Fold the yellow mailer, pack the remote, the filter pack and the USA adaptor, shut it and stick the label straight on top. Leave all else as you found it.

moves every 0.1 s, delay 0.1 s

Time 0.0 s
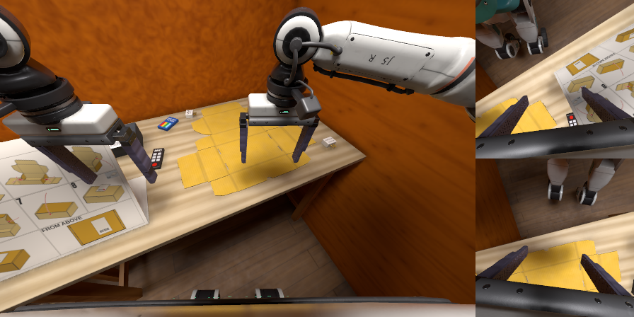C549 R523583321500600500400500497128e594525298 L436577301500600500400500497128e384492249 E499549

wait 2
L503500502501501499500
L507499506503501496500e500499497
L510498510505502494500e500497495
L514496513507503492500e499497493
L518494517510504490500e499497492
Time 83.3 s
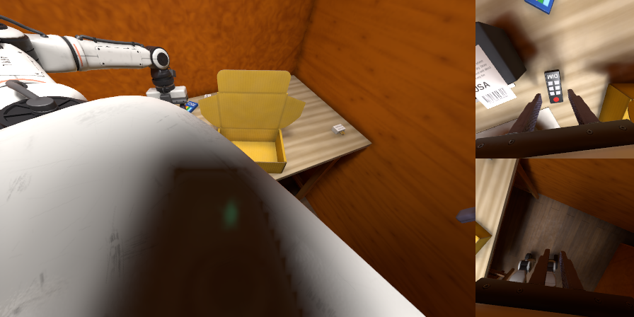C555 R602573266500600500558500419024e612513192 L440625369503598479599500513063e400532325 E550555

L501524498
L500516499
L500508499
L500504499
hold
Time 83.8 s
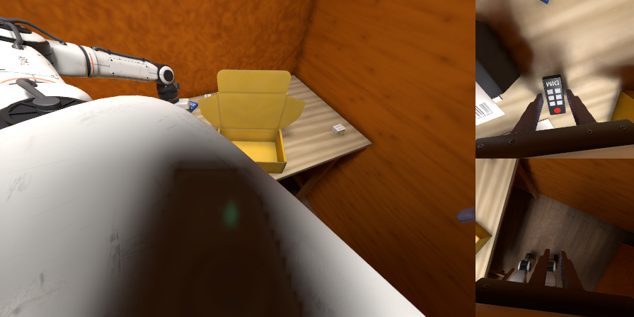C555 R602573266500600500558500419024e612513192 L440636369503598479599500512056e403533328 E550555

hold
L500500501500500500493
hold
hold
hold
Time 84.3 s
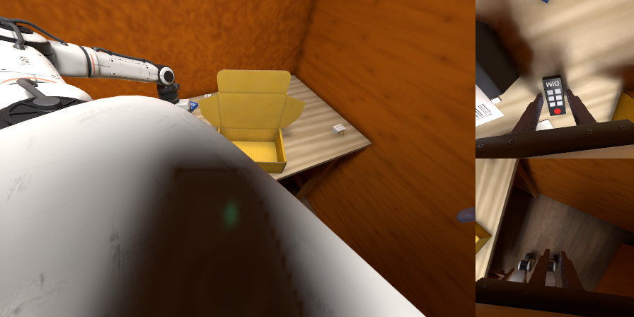C555 R602573266500600500558500419024e612513192 L440636369503598479599500512056e403533328 E550555

L500499500500500500493
hold
L500500500500500500493
hold
L500500500500500500493
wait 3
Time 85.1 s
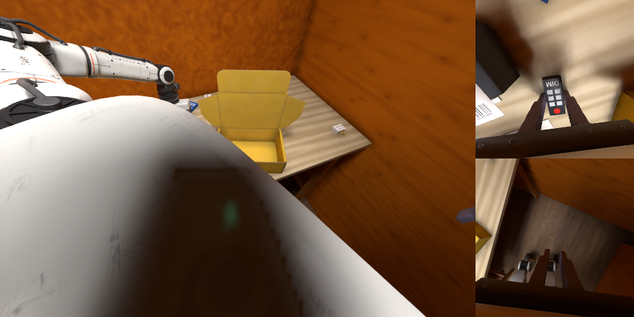C555 R602573266500600500558500419024e612513192 L440636369503598479599500512041e403533328 E550555

hold
L499500499
hold
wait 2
L500491500
L501481500500498500500
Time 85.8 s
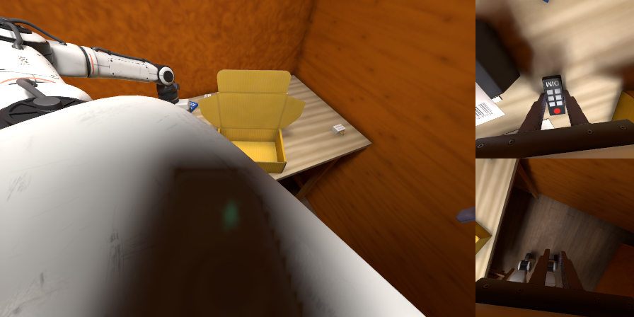C555 R602573266500600500558500419024e612513192 L439636368503598479599500512041e403533328 E550555

L508471498498488498500
L515465496496477496500
L518464494496472496500e488498485
L520467492496471497500
L521472490496471498500
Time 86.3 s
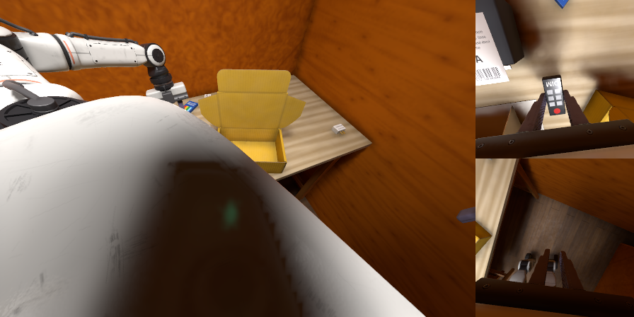C555 R602572266500600500558500419024e612512192 L446619367515597478589497545041e398530322 E550555

L522477489496471499500
L522481488497471500500
L522484488497471501500
L522488487497470501500
L523491486497470502500e495499492
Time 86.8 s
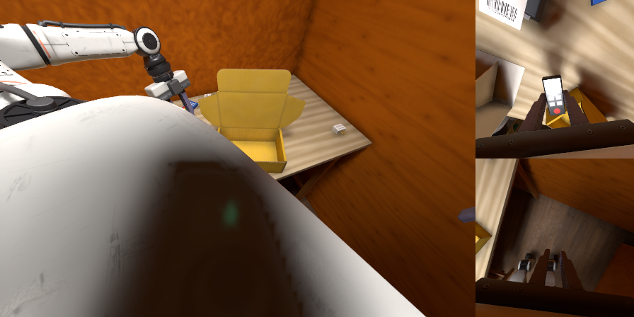C555 R602572266500600500558500419024e612512192 L458607361526595485552500585041e394528315 E550555

L522493485497471503500
L522495484497471504500
L523498484497471504500
L523499484497471504500
L523500485497470505500
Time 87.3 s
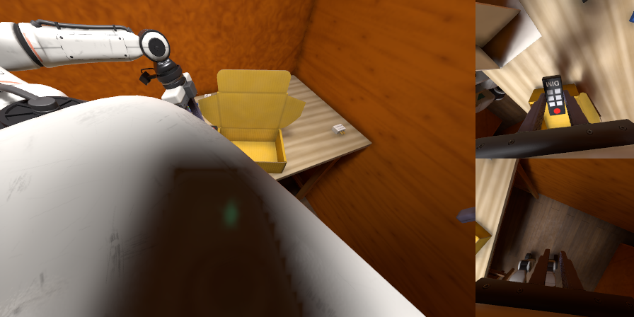C555 R602572266500600500558500419024e612513192 L470605352525597494500506600041e393526313 E550555

L523501486497470505500
L522502488498471504500
L521502491498471503500
L521502493499470503500
L521503495499470503500
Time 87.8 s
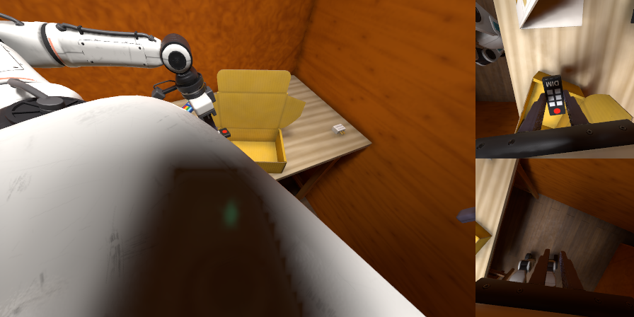C555 R602572266500600500558500419024e612513192 L482606346518598503447507584041e398527322 E550555

L520504499500470502500
L519504502501470502500
L518504504502470502500
L518504508503470502500
L517505513503471501500
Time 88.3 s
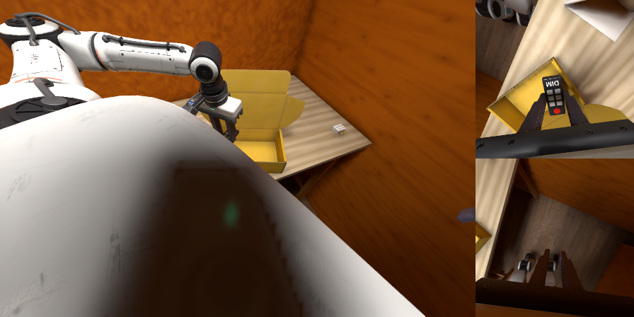C555 R602572266500600500558500419024e612513192 L493608347509599512410503543041e410534335 E550555

L515506516504472500500
L511505514504477500500
L508504511504483500500
L504502507502491500500
hold
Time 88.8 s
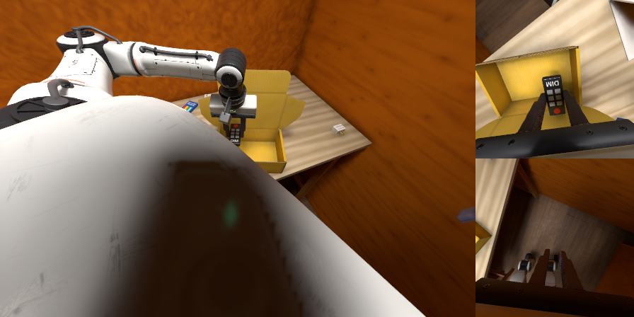C555 R602572266500600500558500419024e612513192 L499611353501598521400501503041e423541343 E550555

L500500500500500500500
hold
L500502500
L500513500
L500527500e503503501
L500537500e505507501
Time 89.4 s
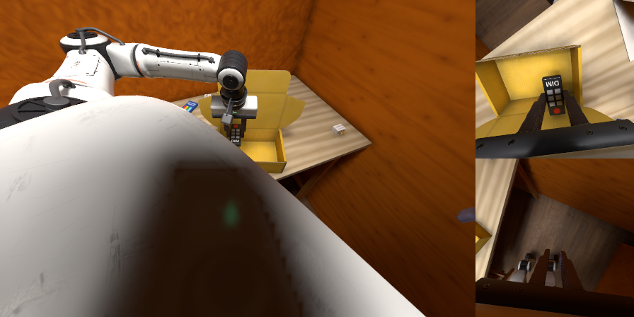C555 R602572266500600500558500419024e612513192 L499613354501598521400500502041e424542343 E550555

L501541501e506508502
L500537500e507508502
L500527500e506507501
L499518499e503506500
L500511500500500500510
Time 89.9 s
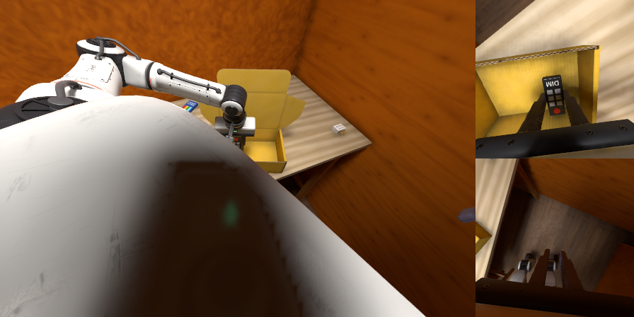C555 R602572266500600500558500419024e612513192 L500632354501598521400500502041e427545344 E550555

L500505500500500500508
L500501500
hold
hold
hold
L500490499
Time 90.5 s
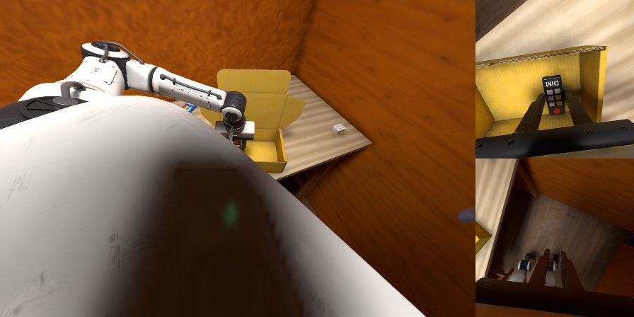C555 R602572266500600500558500419024e612513192 L499635354501598521400500502049e427546344 E550555

L500480499
L500469498
L500462498
L500457498
L496457498500502501500
